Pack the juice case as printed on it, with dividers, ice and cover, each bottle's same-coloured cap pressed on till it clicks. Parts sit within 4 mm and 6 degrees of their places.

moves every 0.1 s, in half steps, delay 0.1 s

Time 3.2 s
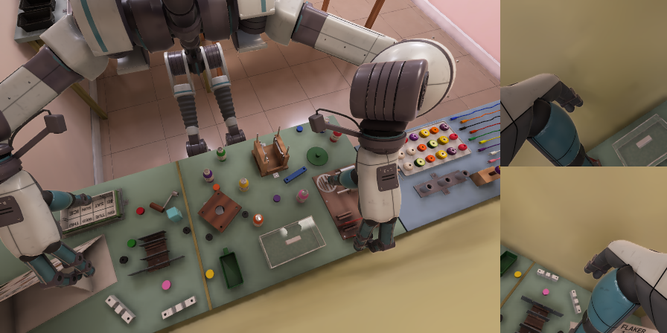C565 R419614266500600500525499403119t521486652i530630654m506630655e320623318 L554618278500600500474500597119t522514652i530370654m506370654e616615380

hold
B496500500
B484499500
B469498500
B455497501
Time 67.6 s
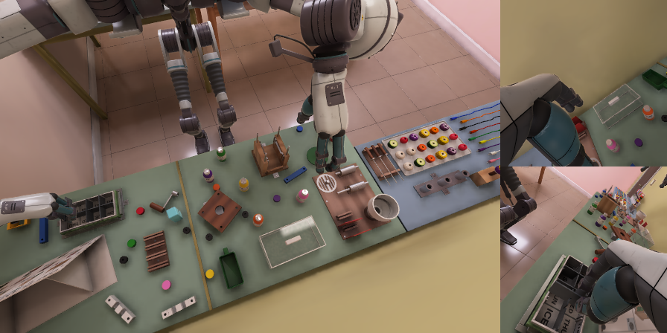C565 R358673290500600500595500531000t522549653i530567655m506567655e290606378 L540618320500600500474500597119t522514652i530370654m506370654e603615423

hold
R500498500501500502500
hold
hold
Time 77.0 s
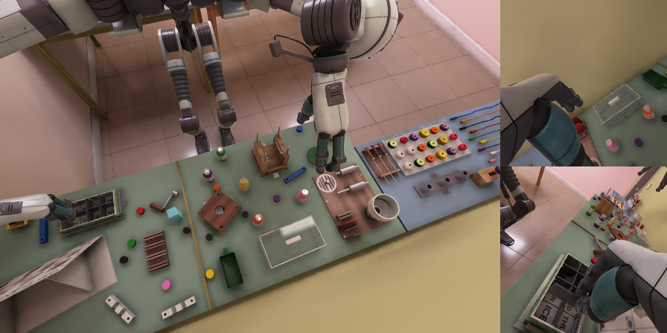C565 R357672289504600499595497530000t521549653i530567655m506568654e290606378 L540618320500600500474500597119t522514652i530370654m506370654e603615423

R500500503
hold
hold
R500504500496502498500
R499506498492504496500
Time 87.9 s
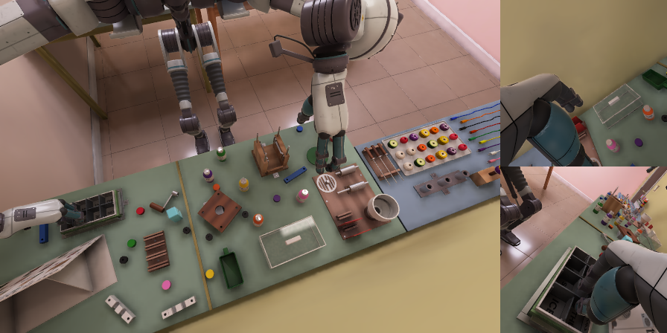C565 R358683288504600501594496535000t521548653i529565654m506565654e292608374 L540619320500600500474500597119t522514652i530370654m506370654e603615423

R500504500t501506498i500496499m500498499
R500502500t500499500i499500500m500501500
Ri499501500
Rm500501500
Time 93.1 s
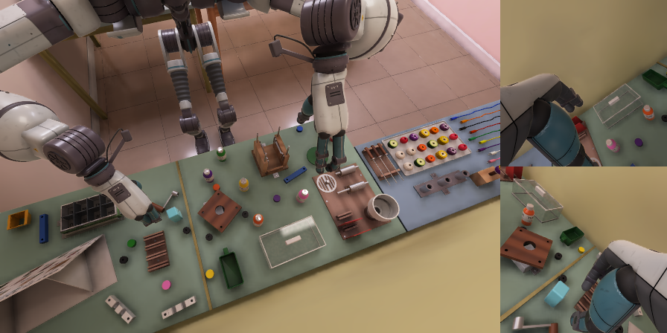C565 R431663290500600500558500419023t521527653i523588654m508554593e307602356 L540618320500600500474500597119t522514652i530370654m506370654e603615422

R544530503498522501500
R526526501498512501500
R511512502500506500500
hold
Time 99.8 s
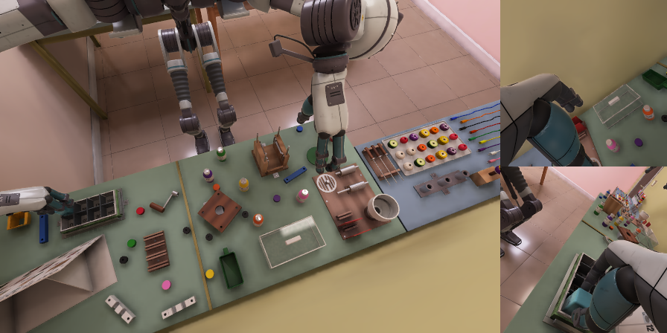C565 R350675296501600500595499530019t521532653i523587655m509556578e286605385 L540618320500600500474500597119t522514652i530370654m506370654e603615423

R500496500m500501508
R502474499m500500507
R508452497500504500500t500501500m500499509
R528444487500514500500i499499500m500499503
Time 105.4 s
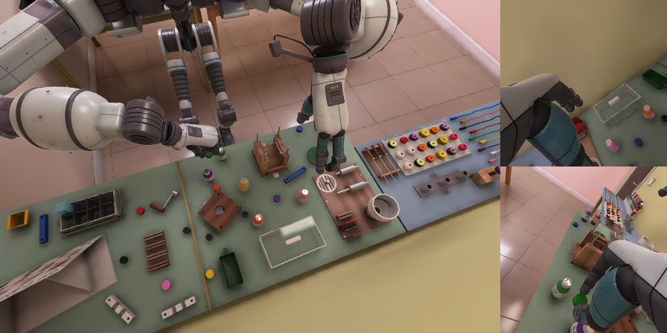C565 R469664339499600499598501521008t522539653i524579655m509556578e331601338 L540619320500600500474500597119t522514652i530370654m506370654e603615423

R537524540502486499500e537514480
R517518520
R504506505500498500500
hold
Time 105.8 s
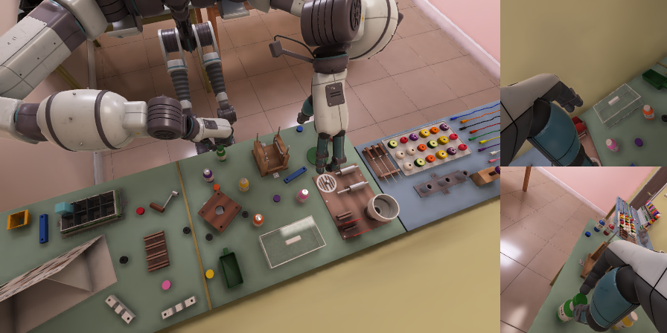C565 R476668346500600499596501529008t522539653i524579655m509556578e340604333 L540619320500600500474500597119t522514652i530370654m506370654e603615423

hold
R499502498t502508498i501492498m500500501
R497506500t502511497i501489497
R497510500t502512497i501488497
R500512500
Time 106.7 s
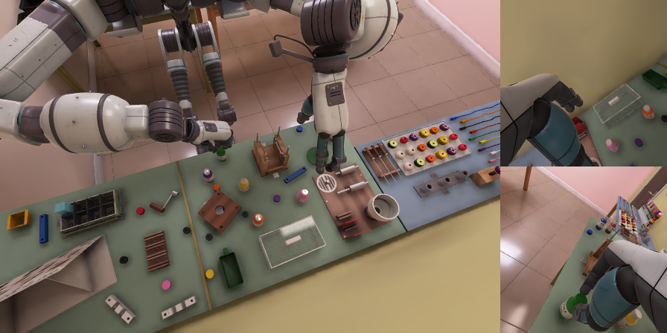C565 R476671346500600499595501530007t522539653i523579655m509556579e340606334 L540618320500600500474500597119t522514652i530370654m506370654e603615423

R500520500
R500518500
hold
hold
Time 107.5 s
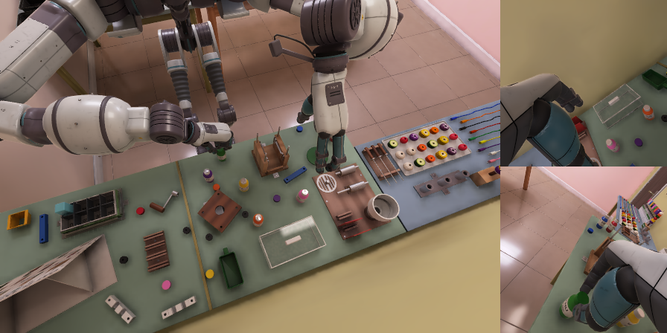C565 R476673346500600499595501530008t522539653i523579655m509556579e340607334 L540618320500600500474500597119t522514652i530370654m506370654e603615423

Ri500501500
Rt500499500
R501500502i500501500
R501502502t499501500i500498500m500499514
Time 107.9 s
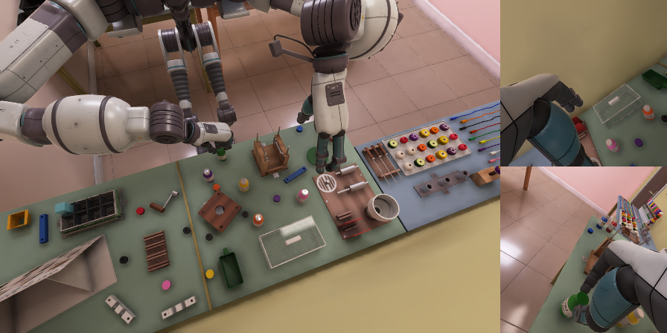C565 R476673346499600499595501530010t522537653i523581655m509556579e340607334 L540618320500600500474500597119t522514652i530370654m506370654e603615423

R501504502t500506499i501493499m500498512
Rt501510498i502489498m500499505
Rt501512497i502489497m500500496
Rt501512497i501489497m500500496
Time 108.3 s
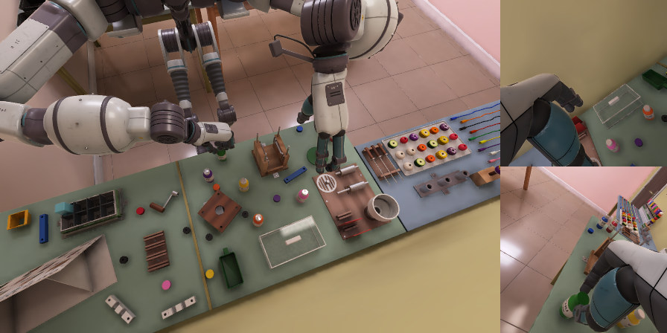C565 R476673346499600499595501530008t521538653i523579655m509554590e340607334 L540618320500600500474500597119t522514652i530370654m506370654e603615423

Ri501489497m500500496
R500496500m500500496
R499470498t502512497e493478500
R492440496m500500496e492464503
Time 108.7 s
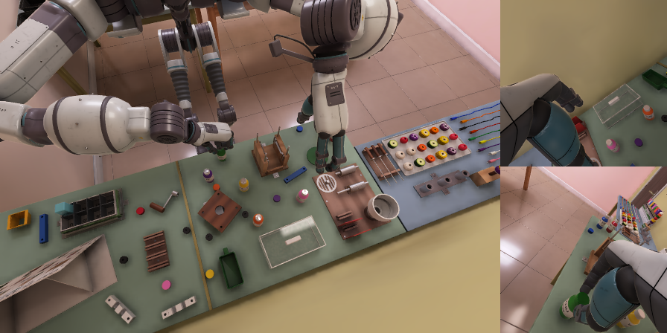C565 R476673346499600499595501530007t521539653i523579655m509554584e340607334 L540618320500600500474500597119t522514652i530370654m506370654e603615423

R479414488500502500500e474456512
R461406481500506500500e461458521
R439416470500508500500m500501498e440466534
R420436462500510500500e423474547
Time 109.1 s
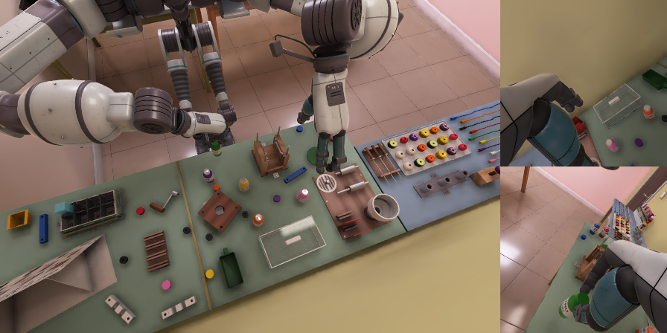C565 R472657343500600499596501528007t521539653i523579655m509554580e335599336 L540618320500600500474500597119t522514652i530370654m506370654e603615423

R409458453500512500500e414490555
R402476450501512502500e415496560
R399490450501514502500e422506562
R399494447501514502500e426504564
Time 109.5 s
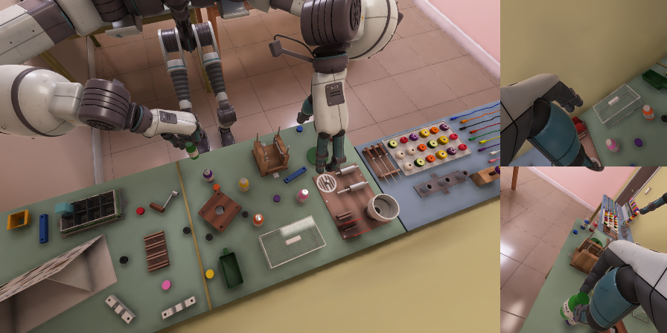C565 R453647335500600499598500520007t521539653i523579655m509555579e317596347 L540619320500600500474500597119t522514652i530370654m506370654e603615423

R398500448501514502500e433506564
R398500448500514500500e438504565
R398502448500514500500e443506564
R399500450500512503500e449506559
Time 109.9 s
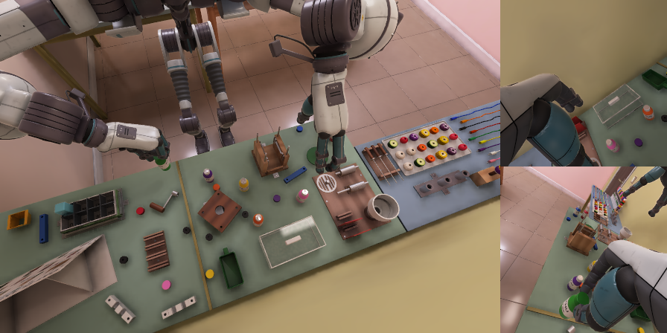C565 R431646324500600499600500509007t521539653i523579655m509555579e302597362 L540619320500600500474500597119t522514652i530370654m506370654e603615423

R399500450500514503500e457506556
R398498448500514503500e462504553
R398500448500514500500e466502552
R398502448500514500500e471502546
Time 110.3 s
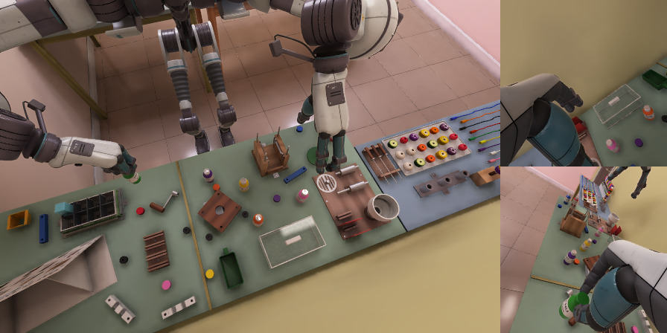C565 R408646313500600499600500499007t521539653i523579655m509555579e292598375 L540618320500600500474500597119t522514652i530370654m506370654e603615422

R398498448500514503500
R399502450500512503500
R401500449498512501500
R398500448501514502500t503512497m500501500
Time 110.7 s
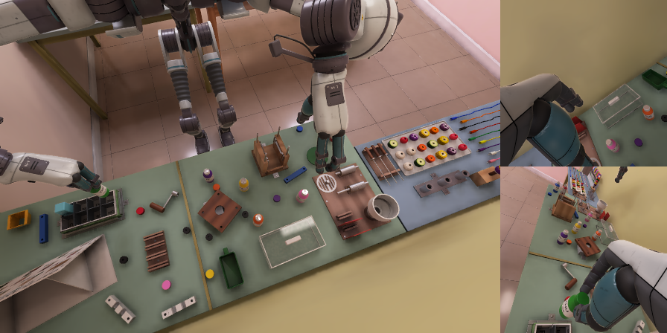C565 R386646302500600499599500490007t521539653i523579655m509555579e286599384 L540618320500600500474500597119t522514652i530370654m506370654e603615423

R398500448501514502500
R402508450498514501500
R411534456498512501500
R427558464500510503500
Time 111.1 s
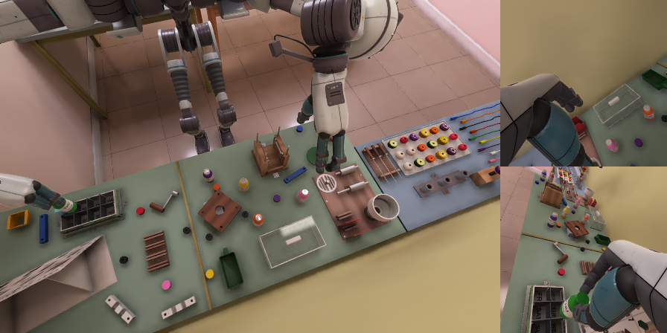C565 R364647291500600500598500480008t522539653i523579655m509556578e283600389 L540618320500600500474500597119t522514652i530370654m506370654e603615423

R455572476500506503500
R480566490e498504501
R495540496498502501500e500498500
R500512500
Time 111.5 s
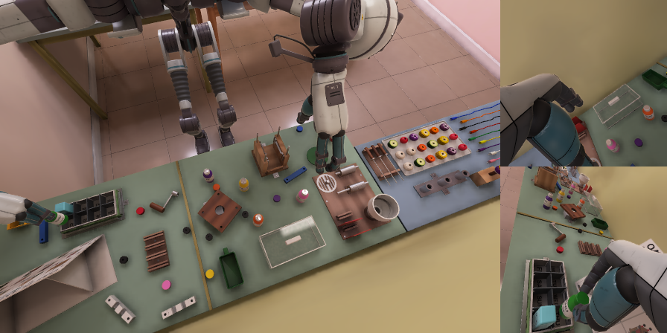C565 R353660286499600500597501475008t522539653i523579655m509556579e283602390 L540618320500600500474500597119t522514652i530370654m506370654e603615423

hold
hold
hold
hold
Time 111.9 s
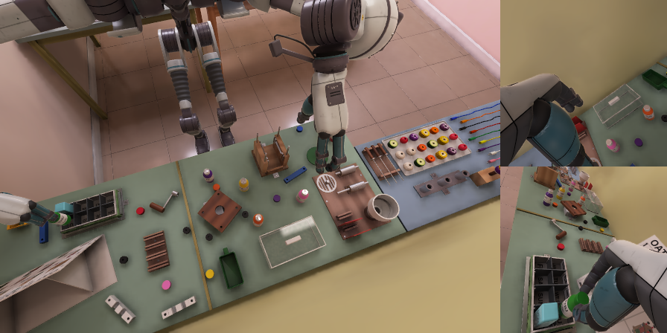C565 R353662286499600499597501474008t522539653i523579655m509556579e283601391 L540618320500600500474500597119t522514652i530370654m506370654e603615423

R498514501498500501500
R498530501
R498542501498500501500
R499540498
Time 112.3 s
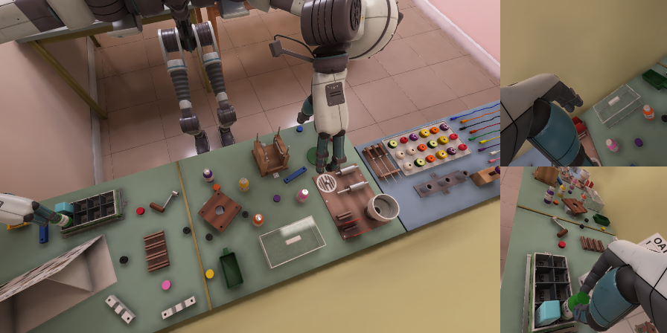C565 R353665286498600499597501474008t522539653i523579655m509556579e283602391 L540618320500600500474500597119t522514652i530370654m506370654e603615423

R500530500
R500518500
hold
hold
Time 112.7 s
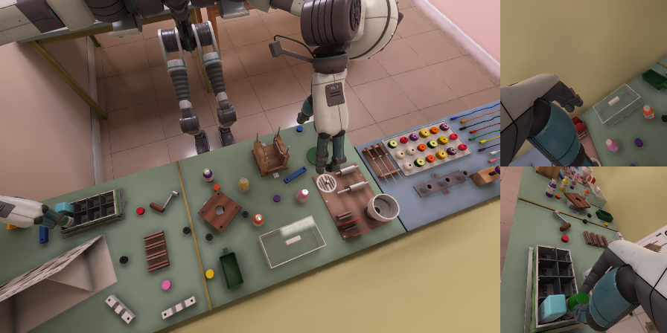C565 R353672286498600498597501475008t522539653i523579655m509556579e283603390 L540619320500600500474500597119t522514652i530370654m506370654e603614423

hold
Rt501506499i501495499
R500498500t499500500i500499500
Rt500499500i500501500
hold
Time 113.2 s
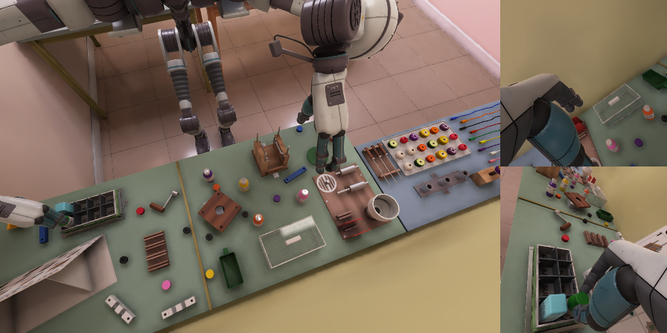C565 R353672286498600498597501475009t522538653i523580655m509556579e283603390 L540618320500600500474500597119t522514652i530370654m506370654e603614423

Rt501499500i500501500
Ri500501500
Rt500496500i499504500
Rt500497500
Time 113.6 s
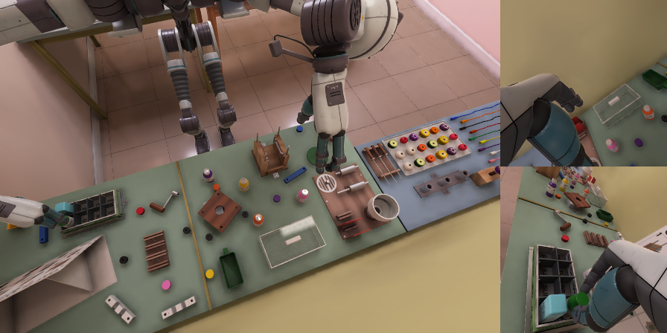C565 R353672286498600498597501474012t522536653i523581655m509556579e283603390 L540618320500600500474500597119t522514652i530370654m506370654e603614423

Rt500497500i500502500m500499502
Rm500499507
R500496500t500499500 L504500502
R503472500m500500507 L526498516
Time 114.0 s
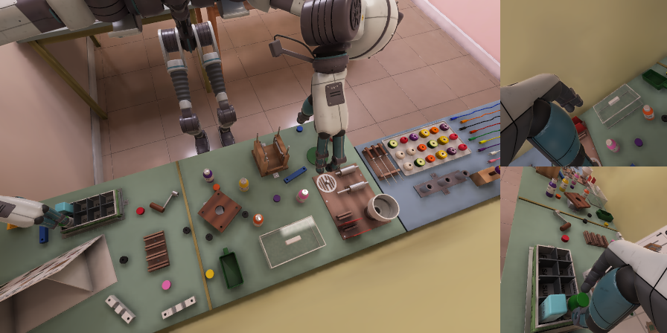C565 R353672286498600498597501474016t522533653i523584655m509555583e283603390 L540618320500600500474500597119t522514652i530370654m506370654e603615423

R513448498500504500500t500499500m499500507 L551496532
R545440490500510500500t500498500i500501500m499500506 L575494549
R576448482500516500500m500499504 L590494555
R598470475500520500500m500500502e521492457 L596496556
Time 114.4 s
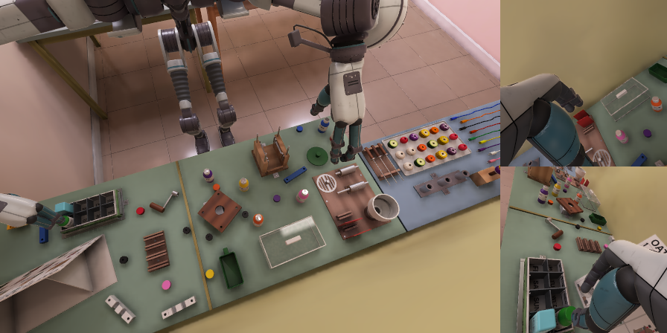C565 R359662284498600498595501470017t522532653i523585655m508555591e283602390 L552617328500600500474500597119t522514652i530370654m506370654e607614433

R606486472500522500500t500499500m500500502e528492450 L596494556e525476608
R606496469499524498500e533494444 L594492558e520472612
R605500468499524498500e538496440 L595492559e513470609
R603500462499524498500e543496436 L595494559
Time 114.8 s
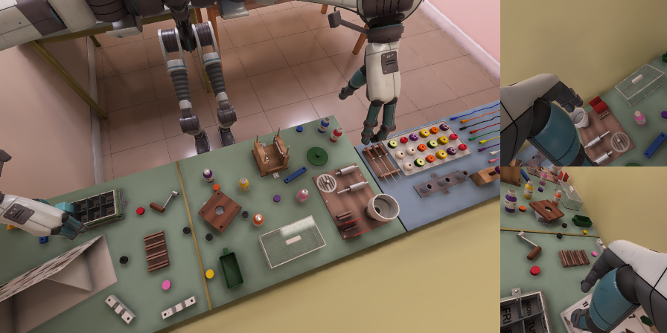C565 R381659278498600499589501454018t522531653i523585655m508554593e289601379 L573616340500600500474500597119t522514652i530370654m506370654e612610457

R603500454499524498500e551496431 L596494556
R599502450499524498500e557496429 L596494556
R597500444499524498500e563494427 L594496558
R592502440499524498500e568494428 L595494559e489464590
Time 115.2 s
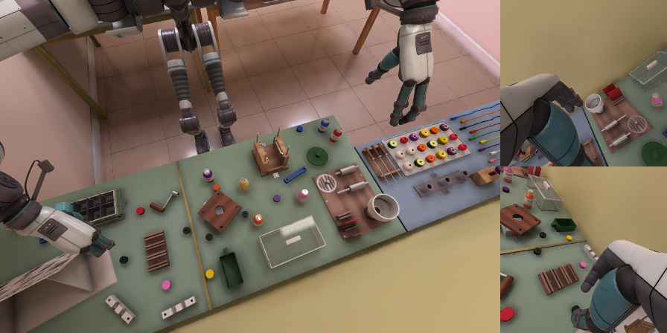C565 R403659268499600500579501439018t522531653i523585655m508554593e300600364 L593615352500600500474500597119t522514652i530370654m506370654e613603479

R589502435498524501500e576496427 L594492558
R587500429497524500500e578494433 L594492558
R583510427497524500500e583498434 L594498558
R577524426497522500500e586504437 L595494559
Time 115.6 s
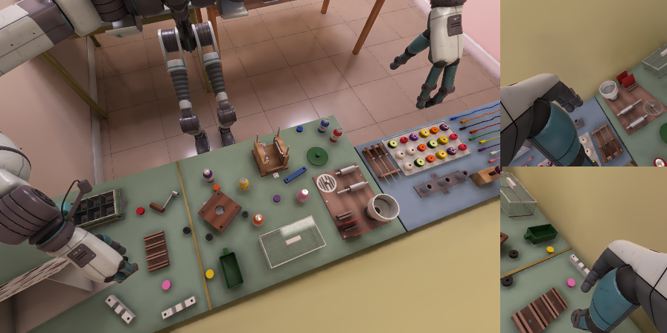C565 R422659254500600500567500426018t522531653i523585655m508554593e316598349 L613614365500600500474500597119t522514652i530370654m506370654e610595497

R571546431498520501500e585516443 L591496557
R556570444498518501500e569524459 L579494547
R539588462497512500500e553534471 L560496535
R519588479497506500500e531536485 L533496521
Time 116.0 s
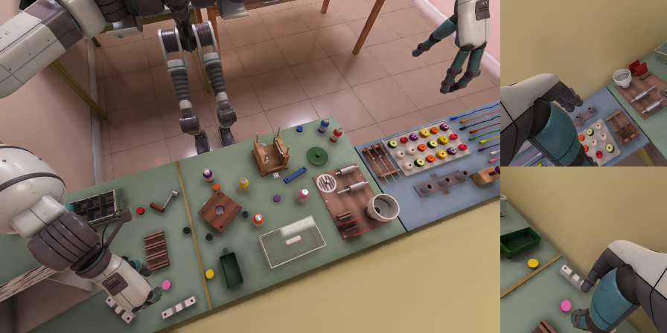C565 R436669241499600501556501417018t522531653i523585655m508554593e333601337 L631613376499600500474500597119t522514652i530370654m506370654e606590508

R505576489e515532494
R499544496
L500500500
R498502501500502500500
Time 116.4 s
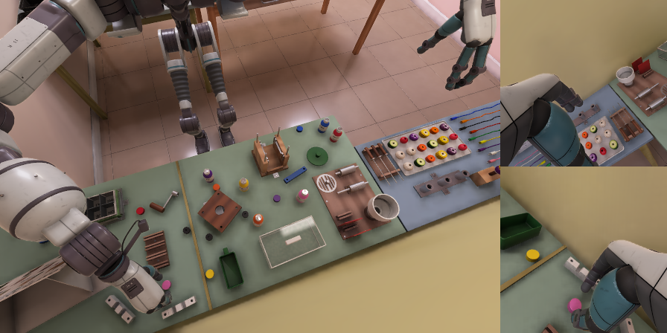C565 R437682239499600500555500416018t522531653i523585655m508554593e338607335 L634612377500600500474500597119t522514652i530370654m506370654e606589510

hold
hold
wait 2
R500520500
R502536499t500502500i500497500
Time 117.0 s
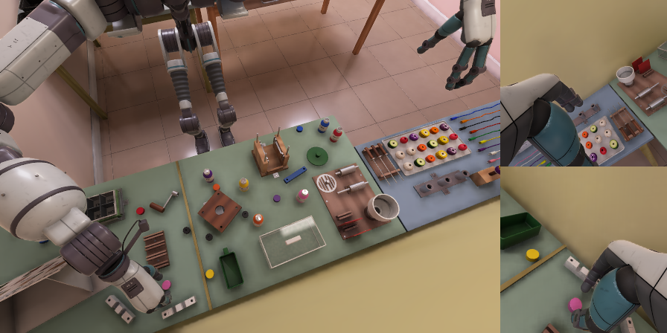C565 R437682239499600500554500416018t522531653i523585655m508554593e338607335 L634612378500600500474500597119t522514652i530370654m506370654e606589510

R502534499t500506500i500494500
R500514500499500498500i500494500
Rt500505500i501493500
R498504501t500504500i501493500
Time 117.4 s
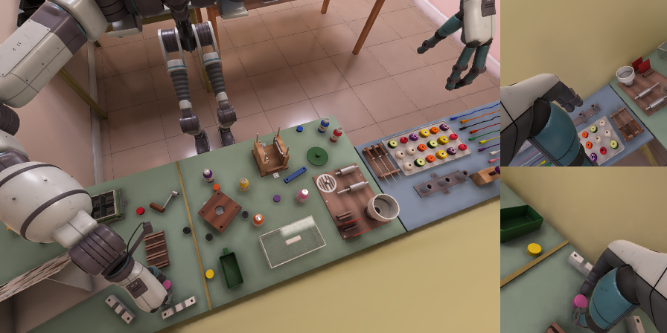C565 R438687239500600500554500416012t522535653i523581655m508554593e339610335 L634612378500600500474500597119t522514652i530370654m506370654e606589510

R500504500t499501500i500498500
Rt500503499i500495498m500500499
Rt501507498i501493497m500499496
R500498500i501492498
R501474502t501508498m500500496
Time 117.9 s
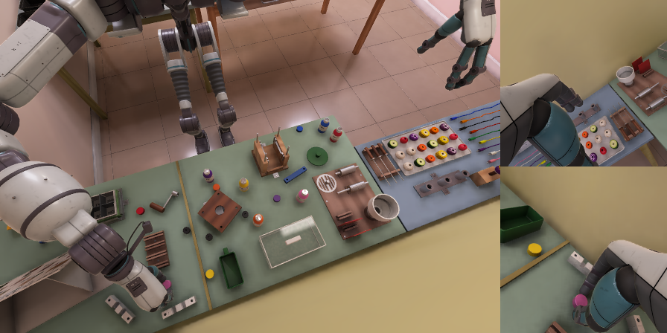C565 R437687239500600499554499416009t521536653i523577655m508554592e338610335 L634612378500600500474500597119t522514652i530370654m506370654e606589510

R508444504500498500500m500500496e496470501
R521418512500494500500m500500496e499460498
R537408523501490502500m500500496e505460496
R557422537501484502500e516468491
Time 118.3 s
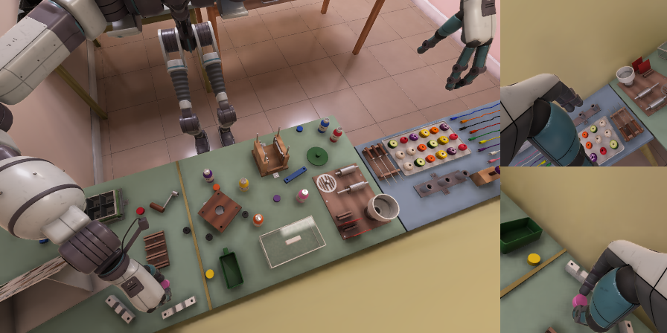C565 R439677240500600499556499417008t522537653i523577655m509554587e338605335 L634612378500600500474500597119t522514652i530370654m506370654e606589510

R575440544500480500500i501492498m500500496e523474488
R588464552502478499500e531486485
R592476554502476499500m500500496e541492482
R594490558500476500500e546496481
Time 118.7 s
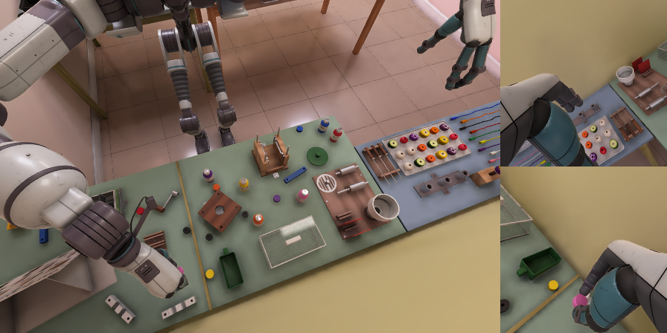C565 R454664249500600499567499425008t522537653i523577655m509554582e342599332 L634612378500600500474500597119t522514652i530370654m506370654e606590509

R594496558500476500500m500501498e550498481
R594504560503476500500e549506482
R593498556502476499500e551504482
R593502556500476500500e559504482
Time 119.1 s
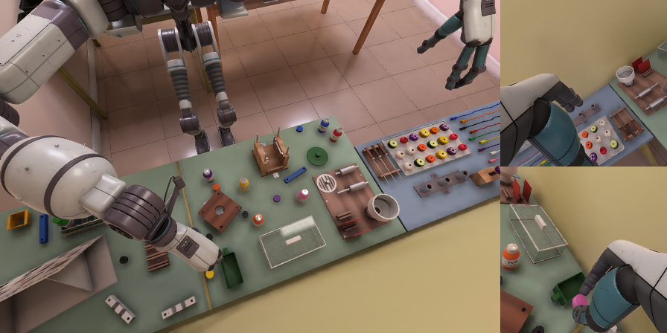C565 R475662261500600500579500438008t522537653i523577655m509555579e352599329 L634612378500600500474500597119t522514652i530370654m506370654e606589510

R594498558500476500500e560504483
R595500559500476500500e561506485
R594500558502476499500e567506486
R594500558502476499500e566506489
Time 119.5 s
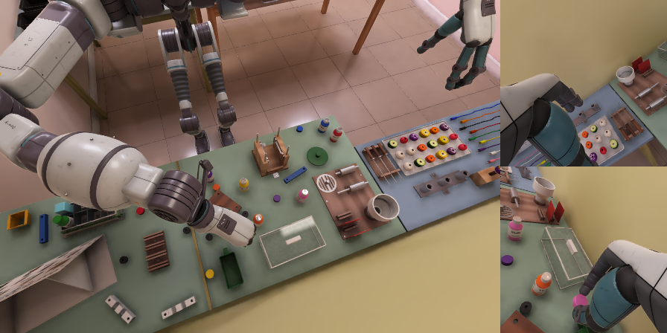C565 R495663274499600499589500454008t522537653i523577655m509555579e365600325 L634612378500600500474500597119t522514652i530370654m506370654e606589509

R594500558499476498500e573508488
R594502560500474500500e577510491
R594500558500474500500e580508494
R594500558502476499500e578510498
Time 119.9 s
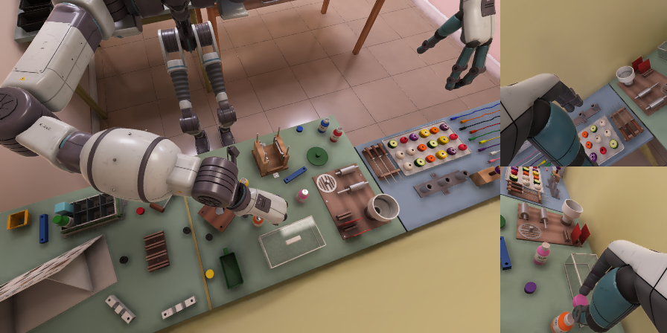C565 R515663286499600500596501471008t522537653i523577655m509555579e381601322 L634612378500600500474500597119t522514652i530370654m506370654e606589509

R594502558500476497500e582512500
R591508557499476498500e584514503
R587514555500478500500e582518507
R571522542500482500500e568522508
